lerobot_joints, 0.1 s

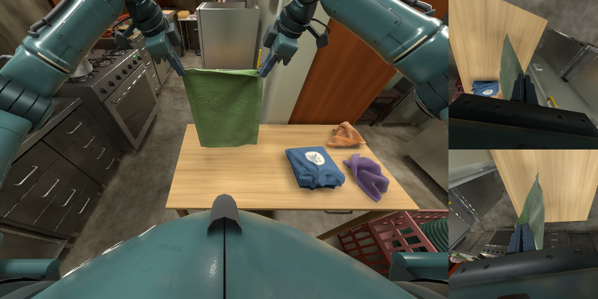R joints 97 30 -74 77 87 -87 -41, 597 -124 1219, 33 24 -91, -94 8 -32, 4. L joints 90 29 -60 77 78 -95 -42, 599 137 1222, 34 -24 -91, 94 10 33, 3. Torso joints 484. Base. Head 0 49. Camera 108 0 1409, 66 0 -75, 0 -100 0
{"right_j1.pos": 97.4, "right_j2.pos": 30.0, "right_j3.pos": -73.6, "right_j4.pos": 76.7, "right_j5.pos": 86.8, "right_j6.pos": -87.2, "right_j7.pos": -40.5, "right_grip.pos": 3, "left_j1.pos": 89.9, "left_j2.pos": 28.8, "left_j3.pos": -60.2, "left_j4.pos": 76.8, "left_j5.pos": 77.8, "left_j6.pos": -94.7, "left_j7.pos": -42.2, "left_grip.pos": 2, "t1.pos": 484.4, "forward.pos": 0.0, "left.pos": 0.0, "turn_left.pos": 0.0, "pan.pos": 0.1, "tilt.pos": 48.8}

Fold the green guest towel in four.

{"right_j1.pos": 97.3, "right_j2.pos": 30.5, "right_j3.pos": -73.2, "right_j4.pos": 79.7, "right_j5.pos": 87.4, "right_j6.pos": -88.3, "right_j7.pos": -37.8, "right_grip.pos": 2, "left_j1.pos": 89.2, "left_j2.pos": 31.1, "left_j3.pos": -59.4, "left_j4.pos": 80.5, "left_j5.pos": 78.8, "left_j6.pos": -95.9, "left_j7.pos": -40.8, "left_grip.pos": 0, "t1.pos": 484.4, "forward.pos": 0.1, "left.pos": -0.2, "turn_left.pos": 0.0, "pan.pos": 0.1, "tilt.pos": 48.8}
